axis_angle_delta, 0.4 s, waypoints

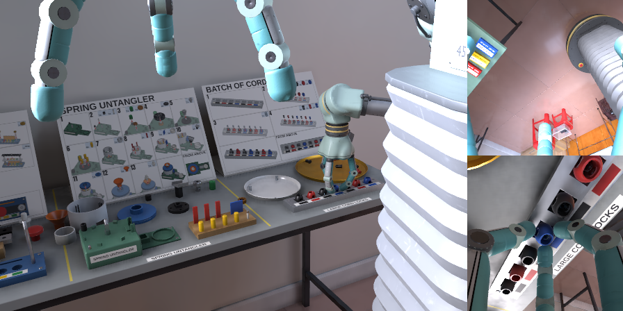R 118 -510 33, 0 0 -100, -27 96 0, 23, tips 0 -20 146, 16 10 147, -17 10 147. L 538 260 497, 0 0 -100, 0 -100 0, 142, tips 0 82 147, 71 -41 147, -71 -41 147. Base. Camera 536 581 553, -12 -93 -34, -99 15 -5

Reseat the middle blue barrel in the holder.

right position: 0.0 -0.2 -0.1; rotation: -0.07 -0.16 0.98 0.5; gripper: 1.8; thumb: 0.0 0.3 0.0; index: -0.3 -0.2 -0.1; middle: 0.3 -0.2 -0.1
left position: 0.0 0.0 0.0
base: 0.0 0.0 0.0
